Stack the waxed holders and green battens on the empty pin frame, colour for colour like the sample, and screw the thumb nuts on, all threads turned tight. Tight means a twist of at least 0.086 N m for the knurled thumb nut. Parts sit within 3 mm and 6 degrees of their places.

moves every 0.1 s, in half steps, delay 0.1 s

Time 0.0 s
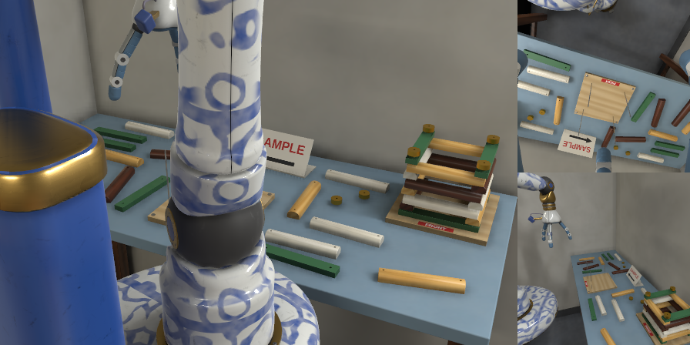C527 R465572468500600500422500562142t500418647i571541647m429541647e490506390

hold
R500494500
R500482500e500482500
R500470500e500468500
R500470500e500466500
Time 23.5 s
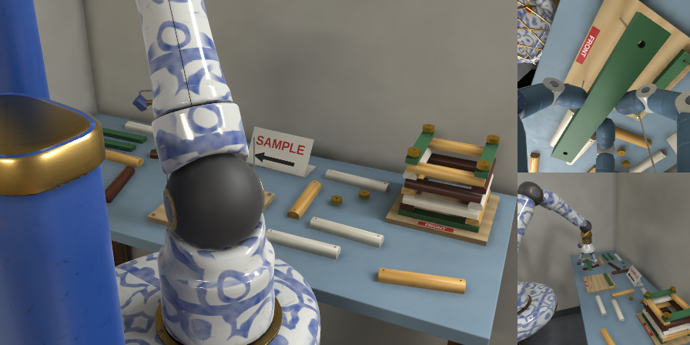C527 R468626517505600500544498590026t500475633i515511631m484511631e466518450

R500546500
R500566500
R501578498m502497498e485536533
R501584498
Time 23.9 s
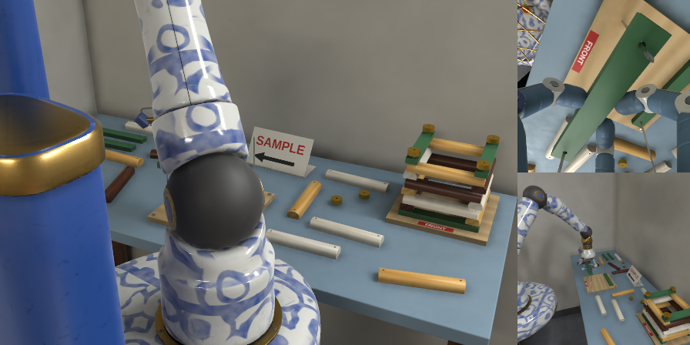C527 R468637517505600499544499590026t500475633i514511631m484511631e465522454

R500586500
R500582500
R502574501
R500552500
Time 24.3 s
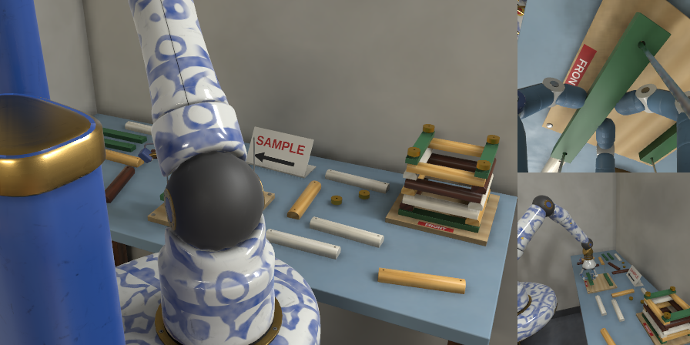C527 R468657517505600499544499590025t500475633i514511631m485511631e463533463

R500532500t500504498i498497498m501498499
R500514500t500501500i499499500m500499500
Rt500499500i501500500m499500500
Rt500499500i502501500m499501500
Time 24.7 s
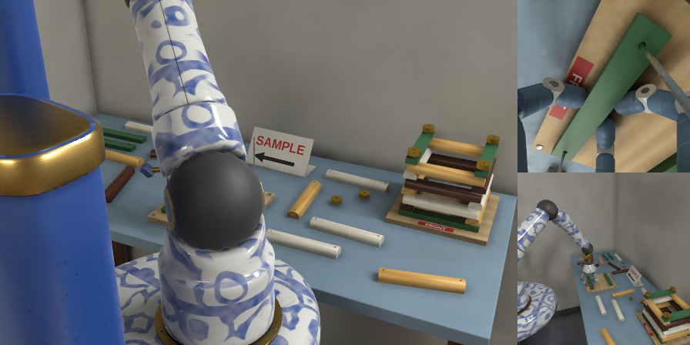C527 R468661518505600500544498590026t500474633i514511631m484511631e462536465

Rt500498500m498501500
Rt500498500i503501500m497501500
Rt500494500i507503500m494503500
Rt500492501i510504501m491504501
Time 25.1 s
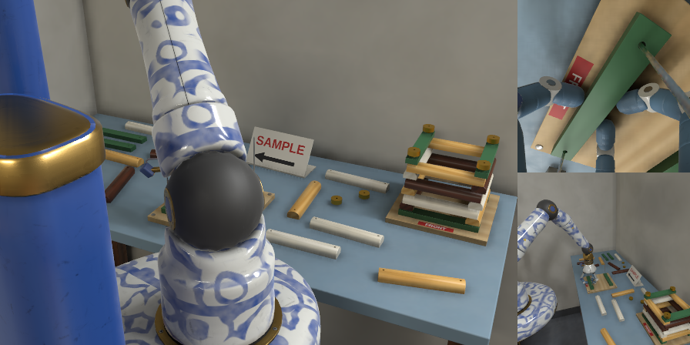C527 R468661518505600500544498590033t500471633i518513631m481513631e463536465

Rt500494501i509504501
Ri506502501m494502501
Rt500498502m497501501
Rm498500501
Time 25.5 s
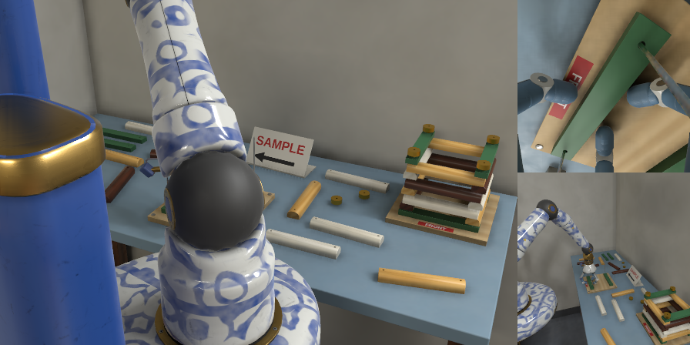C527 R468661518505600499544498590048t500466634i527516632m473516632e463536465

Rt500499502
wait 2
R501482498t500502499i500499500m501500500
R501458498t500504498i497498499m504498499
R500426500t500506497i494497498m506497498
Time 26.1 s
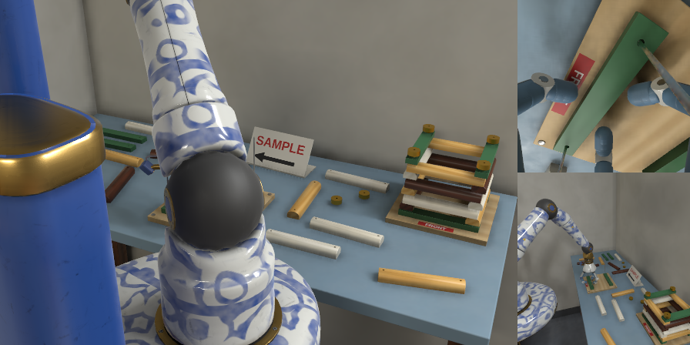C527 R468658517504600499544499590048t500467634i527516632m473516632e463535465

R500402500i495497498m505497498
R500386500t500498501i501500501m499500501
R500382500498504499500t500502500i499499500m501499500
R499382497500520500500t500499501i503502502m497502502
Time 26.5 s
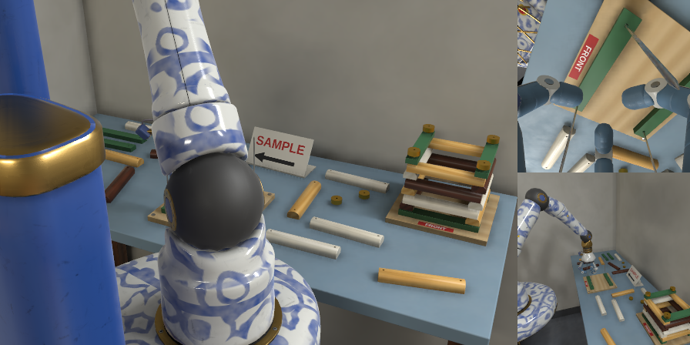C527 R468637517504600500545498590040t500470633i523513631m477513632e464524456

R496394492500542500500m498501501
R494434485502566501500t500499500
R492474485501584503500
R491494482501592503500e476496484
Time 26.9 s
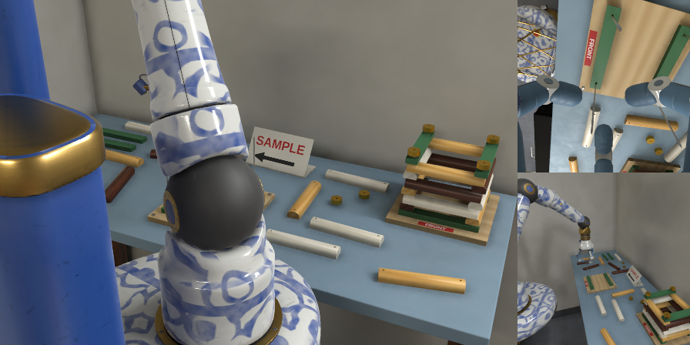C527 R466619515503600500579498561042t500470633i525515633m475514633e464515444

R491498482501594503500e474498483
R489500482501590503500e478498484
R493502483501580503500e481498487
R494500487501562503500
